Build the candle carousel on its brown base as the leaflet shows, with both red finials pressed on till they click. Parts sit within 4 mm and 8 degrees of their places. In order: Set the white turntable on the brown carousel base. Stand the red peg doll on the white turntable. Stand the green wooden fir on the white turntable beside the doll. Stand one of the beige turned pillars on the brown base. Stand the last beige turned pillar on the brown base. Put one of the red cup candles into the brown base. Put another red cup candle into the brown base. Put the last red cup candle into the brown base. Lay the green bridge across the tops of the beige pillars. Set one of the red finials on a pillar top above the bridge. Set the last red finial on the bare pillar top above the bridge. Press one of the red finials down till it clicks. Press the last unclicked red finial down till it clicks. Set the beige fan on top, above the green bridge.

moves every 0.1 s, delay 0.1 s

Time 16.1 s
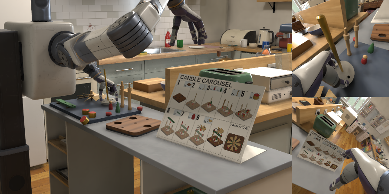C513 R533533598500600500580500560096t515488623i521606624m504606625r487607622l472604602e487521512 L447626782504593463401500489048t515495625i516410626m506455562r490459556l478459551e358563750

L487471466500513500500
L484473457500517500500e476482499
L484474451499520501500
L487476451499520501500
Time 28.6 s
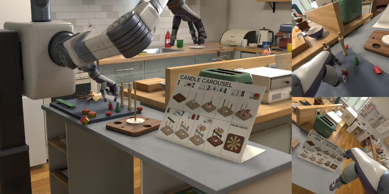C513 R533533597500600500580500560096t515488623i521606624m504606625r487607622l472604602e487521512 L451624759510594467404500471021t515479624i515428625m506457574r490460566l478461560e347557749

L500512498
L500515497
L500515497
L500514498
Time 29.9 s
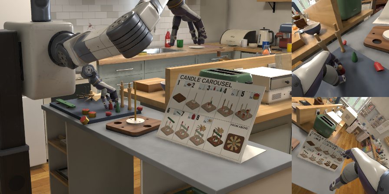C513 R533533597500600500580500560096t515488623i521606624m504606625r487607622l472604602e487521512 L452633758510594467404500471015t515474624i515432625m506457574r490460566l478461560e349560749

Lt500497500i500505500
Lt500497500i500505500
Lt500496500i500505500
Lt500496500i500503500
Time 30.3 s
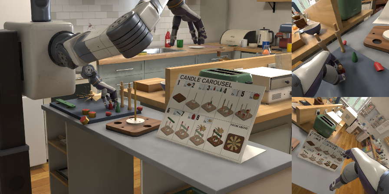C513 R533533597500600500580500560096t515488623i521606624m504606625r487607622l472604602e487521512 L452633758510594467404500471010t515472624i515437626m506457574r490460566l478461560e349560749

Lt500497499i500505498r500500499l501500499
Lt501492498i502509497m500500498r500500497l501499498
Lt501488496i502513495m500500497l501500497
Li502511496m500500497r500500497l501500497
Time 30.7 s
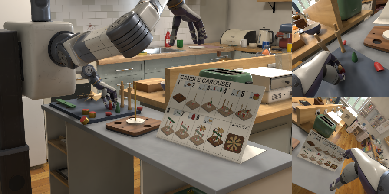C513 R533533597500600500580500560096t515488623i521606624m504606625r487607622l472604602e487521512 L452633758510594467404500471008t515471624i516439625m506457572r490460564l479461558e349560749

Lt501487496i501512496m500500497r500500497l501500497
Lt501487497m500500497r500500497
Lm500500497r500500497l500500498
Lm500500497r500500497l500500498
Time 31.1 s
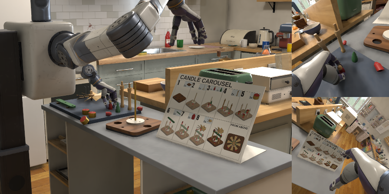C513 R533533597500600500580500560096t515488623i521606624m504606625r487607622l472604602e487521512 L452633758510594467404500471008t515470624i515439625m506456569r490460561l479461555e349560749

L500498500
L500493500m500500497r500499497l500499498
L499485497
L498477492m500500497
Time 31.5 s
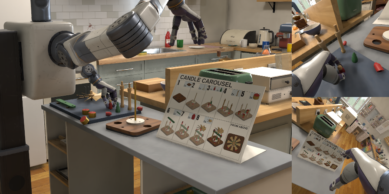C513 R533533597500600500580500560096t515488623i521606624m504606625r487607622l472604602e487521512 L452630757510594467404500471008t515470624i515439625m506456565r490459558l479460552e348559749

L496471481500500501500
L494466469m500499498r500499499l500499499
L495467458
L500470454500499500500
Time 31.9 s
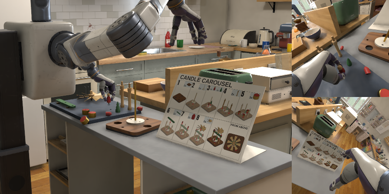C513 R533533597500600500580500560096t515488623i521606624m504606625r487607622l472604602e487521512 L450618746509594467404499470008t515470624i515439625m506455563r490458557l478459551e342553748

L507480454r499499499l500499500
L517489455
L526499455499500501500
L533506454e539520507
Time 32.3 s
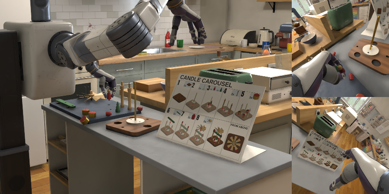C513 R532533597500600500580500560096t515488623i521606624m504606625r487607622l472604602e487521512 L455612728509594467405499470009t515470624i515439625m506455563r490458556l478458551e346555750

L536510454499499501500e545522506
L537511454
L537511454
L537511455500499500500
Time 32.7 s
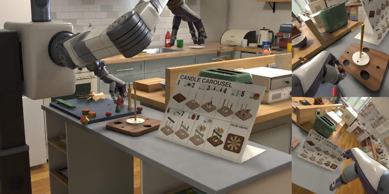C513 R533533597500600500580500560096t515488623i521606624m504606625r487607622l472604602e487521512 L470617710508594466405497469009t515470624i515439625m506455563r490458556l478458551e365565751

L533512460
L526515468
L517516480
L507515490
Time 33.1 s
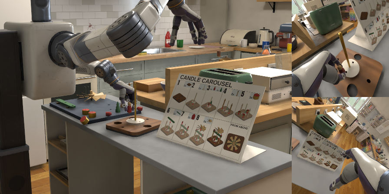C513 R533533597500600500580500560096t515488623i521606624m504606625r487607622l472604602e487521512 L481622697508594466405497468009t515470624i515439625m506455563r490458556l478458551e380575747

L501510498
L499505500
hold
hold
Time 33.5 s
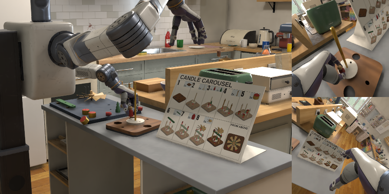C513 R533533597500600500580500560096t515488623i521606624m504606625r487607622l472604602e487521512 L481625696509594467405498468009t515470624i515439625m506455563r490458556l478458551e381576746

hold
L500502500
L500503501
L500505501
L501507500e501499500
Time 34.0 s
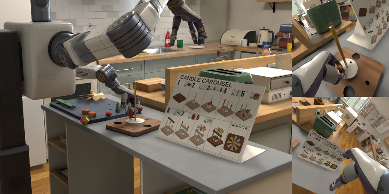C513 R533533597500600500580500560096t515488623i521606624m504606625r487607622l472604602e487521512 L481626696509594467405498468009t515470624i515439625m506455563r490458556l478458551e380577746

L501508500
L501506500
L500505500
hold
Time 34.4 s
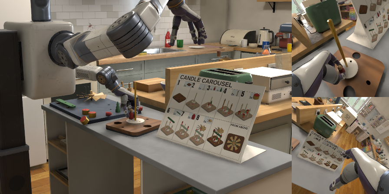C513 R533533597500600500580500560096t515488623i521606624m504606625r487607622l472604602e488521512 L481628696509594467405498468009t515470624i515439625m506455563r490458556l478458551e381577746

hold
L500500500
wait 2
Lt501494499i501506499
Lt500499500i500501500
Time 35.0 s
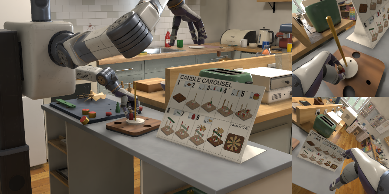C513 R533533597500600500580500560096t515488623i521606624m504606625r487607622l472604602e488521512 L481629696509594467405498468009t515470624i515439625m506455563r490458556l478458551e381577745

Lt500502500i500498500
Lt500504500i500496500
Lt500507500i500492500m500500502r500501502l500501501
Lm500503504r501503503l501502505
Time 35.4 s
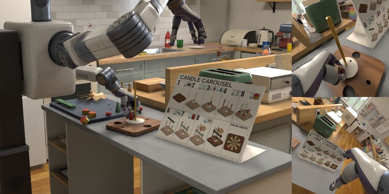C513 R533533597500600500580500560096t515488623i521606624m504606625r487607622l472604602e488521512 L481629696509594467405498468014t515474624i515435625m506455563r490458556l478458551e381577745

Lt500503500m500502508r500501506l500501503
Lm500501507r500501504l501501505
Lm500499506l501501504
Lm500500502r500500502
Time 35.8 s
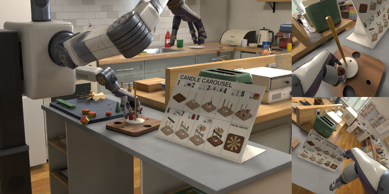C513 R533533597500600500580500560096t515488623i521606624m504606625r487607622l472604602e487521512 L481629696509594467405498468020t515478624i515429625m506457572r490460562l479460557e381577745

Lm500500502r500500502l500501502
Lm500499502r500500502
Lr500500502l500500501
Lt500503500i500497500r500500502
L500497501
L499492502
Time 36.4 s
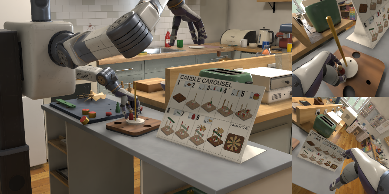C513 R533533597500600500580500560096t515488623i521606624m504606625r487607622l472604602e487521512 L481629696509594467405498468022t515479624i515428626m507456574r490460565l478461559e381577746

L499484503
L498480505502501501500
L496482509506502502500
L494488514510503503500
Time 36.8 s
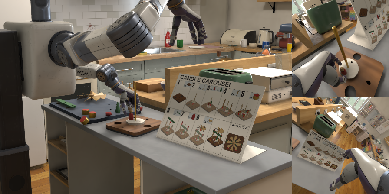C513 R533533597500600500580500560096t515488623i521606624m504606625r487607622l472604602e487521512 L481623698508594468405498469025t515481624i515426626m507456574r490460566l478461559e381573747

L492494516514505504500
L491498519517506505500
L490500519519507505500
L490501519519507504500
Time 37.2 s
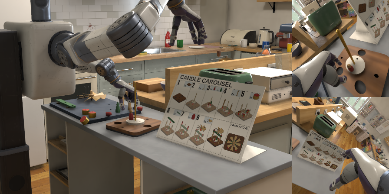C513 R533533597500600500580500560096t515488623i521606624m504606625r487607622l472604602e488521512 L477621706501599487403498475025t515481624i515426626m507456574r490460566l478461559e381569749

L490501519519506504500
L489502520519506504500
L489501520519506503500e499491503
L489501520519507502500
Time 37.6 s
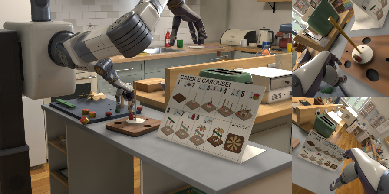C513 R533533597500600500580500560096t515488623i521606624m504606625r487607622l472604602e488521512 L473621714496599514401498483025t515481624i515426626m507456574r490460566l478461559e381566750

L489502519519506502500
L489502519520506502500
L489502519520506501500
L489502520519507501500
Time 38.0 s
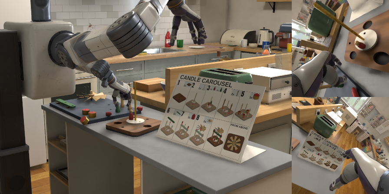C513 R533533597500600500580500560096t515488623i521606624m504606625r487607622l472604602e487521512 L468621723496592540400499491025t515481624i515426626m507456574r490460566l478461559e379564751

L488503520519507501500
L489503520519506500500
L489504520519506499500
L490505519518506499500e489499501
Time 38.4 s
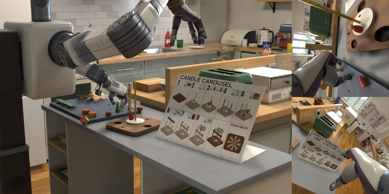C513 R533533597500600500580500560096t515488623i521606624m504606625r487607622l472604602e488521512 L464622732500578562400500500025t515481624i515426626m507456574r490460566l478461559e374564751

L492509516513504500500
L496512511
L499510505
L500505502500500500500
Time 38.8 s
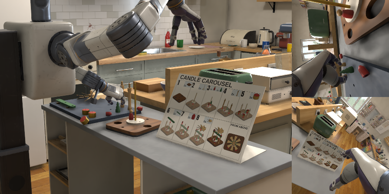C513 R533533597500600500580500560096t515488623i521606624m504606625r487607622l472604602e487521512 L462625738503568573400500505025t515481624i515426626m507456574r490460566l478461559e372565751

hold
hold
L500500501498500501500t501498500i500501500
L501501502495500502500t500494499i500505499m500500499
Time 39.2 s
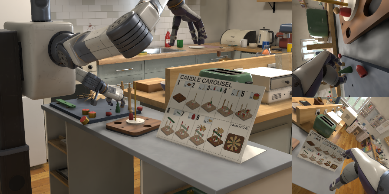C513 R533533597500600500580500560096t515488623i521606624m504606625r487607622l472604602e487521512 L462626738503569572400500505024t515480624i515426626m507456574r490460566l478461559e372565751

L501503504491501504500t500496500i500504500m499500500
L501505506487501505500t500495499i500504499m500500499
L502505508484502506500t500502500i500499500m500500501
L502504508482502507500t500497499i500504499m500500499
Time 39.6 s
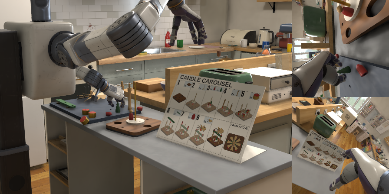C513 R533533597500600500580500560096t515488623i521606624m504606625r487607622l472604602e487521512 L462628740499579561400494507017t515475624i516430625m506456574r490460566l478461559e370561752

L502505508482501508500t500502501i500498501m500500501
L502505507483501508500t500497500i500503500m500500499
L503505507483501507500t501492499i501507499m500500497r500499498l501500498
L502505507485501507500t500501500i499500500m500500501r500500501l501500500e504487503
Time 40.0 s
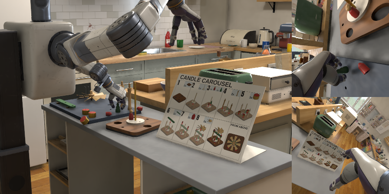C513 R533533597500600500580500560096t515488623i521606624m504606625r487607622l472604602e487521512 L462630742491591540402485511014t515473624i516433625m506456573r490460565l479461559e369557753

L502504506488501505500m500500502r500500501
L501502503492501504500t499506501i499495501m500500502l500500501
L500501501
Lt500501500
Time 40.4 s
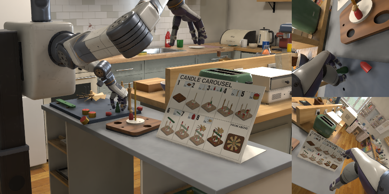C513 R533533597500600500580500560096t515488623i521606624m504606625r487607622l472604602e487521512 L463632743486595529403481514019t515477624i515430626m506457574r490460566l479461559e371554754

hold
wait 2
L501496497501502499500t500504500i500496500
L502491494504504498500
L505483488507507496500
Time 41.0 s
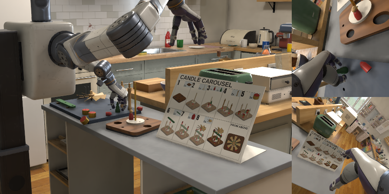C513 R533533597500600500580500560096t515488623i521606624m504606625r487607622l472604602e487521512 L463630742488594532403482516023t515480624i515427626m506457574r490460566l479461560e371553754

L506477483510510494500
L507472479512512492500
L507471479513513491500
L503477482513513490500
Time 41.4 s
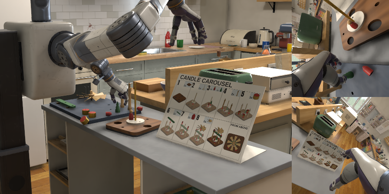C513 R533533597500600500580500560096t515488623i521606624m504606625r487607622l472604602e487521512 L466620736503589546405488529025t515481624i515426626m506457574r490460566l479461560e370552754

L498485488512513490500
L491497497512513489500
L485508505511513489500
L479518511511513489500
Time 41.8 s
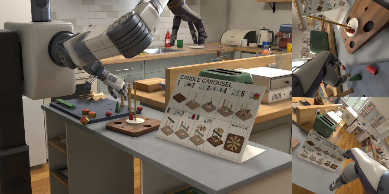C513 R533533597500600500580500560096t515488623i521606624m504606625r487607622l472604602e487521512 L465616733522579557409495542025t515481624i515426626m506457574r490460566l479461560e364553754

L478522514510512490500
L485522513506508493500
L494519509503504496500
L500512505
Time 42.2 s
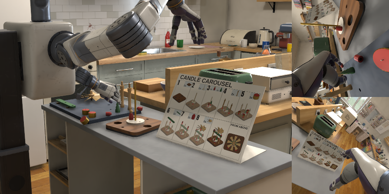C513 R532533597500600500580500560096t515488623i521606624m504606625r487607622l472604602e487521512 L459624739540569561416500554025t515481624i515426626m506457574r490460566l479461560e350557750

hold
hold
hold
L501502501
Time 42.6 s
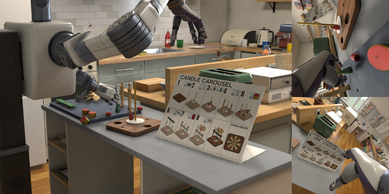C513 R533533597500600500580500560096t515488623i521606624m504606625r487607622l472604602e487521512 L459626739540568561416500554025t515481624i515426626m506457574r490460566l479461560e350558750

L502506502
L503511504
L504514505
L504515506e507506500
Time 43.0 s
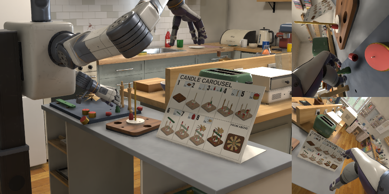C513 R533533597500600500580500560096t515488623i521606624m504606625r487607622l472604602e487521512 L460629741540568561416500554025t515481624i515426626m506457574r490460566l479461560e351560750

L503514504e507503501
L502510504e505503500
L501506503
L501503501
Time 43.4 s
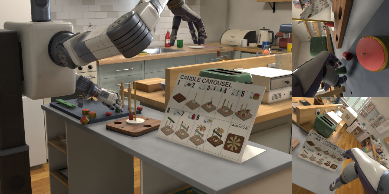C513 R533533597500600500580500560096t515488623i521606624m504606625r487607622l472604602e487521512 L461634742540568561416500554025t515481624i515426626m506457574r490460566l479461560e353561750

hold
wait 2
Lt500495500i500506500
hold
Lt500495500i500506500
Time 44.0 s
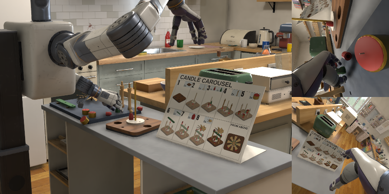C513 R533533597500600500580500560096t515488623i521606624m504606625r487607622l472604602e487521512 L461634742540568561416500554021t515479624i515429626m506457574r490460566l479461560e353561750

Lt500496500i500506500
Lt500496500i500506500
Li500506500
Lt500496500i500502499
